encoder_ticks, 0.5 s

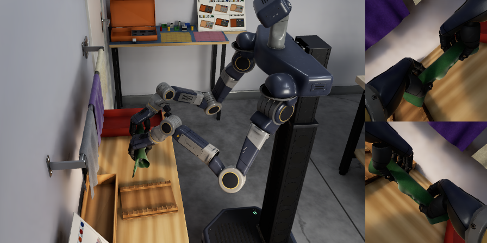R joints 24 32 -45 94 21 -70 14, 567 -80 109, 10 15 -98, 96 26 14, 15, tips 18 30 124, 21 64 126, 4 56 127, -13 53 123, -28 54 109. L joints 24 39 -57 91 22 -67 26, 568 39 109, 10 -15 -98, -95 27 -14, 14, tips 18 -32 123, 21 -66 126, 3 -58 126, -13 -55 122, -28 -56 110. Torso joints 594. Base. Camera 546 1267 1057, -11 -83 -54, -99 12 1
2318,2410,1540,3115,2282,1250,2205,15,18,30,124,21,64,126,4,56,127,-13,53,123,-28,54,109,2325,2489,1398,3089,2295,1283,2346,14,18,-32,123,21,-66,126,3,-58,126,-13,-55,122,-28,-56,110,594,0,0,2048

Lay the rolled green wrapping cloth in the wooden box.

2319,2410,1541,3117,2283,1249,2205,0,17,52,117,20,49,121,5,45,122,-13,50,122,-28,53,109,2326,2489,1400,3090,2294,1283,2348,0,18,-59,112,20,-46,119,4,-46,121,-12,-53,121,-27,-55,109,594,2,16,2048
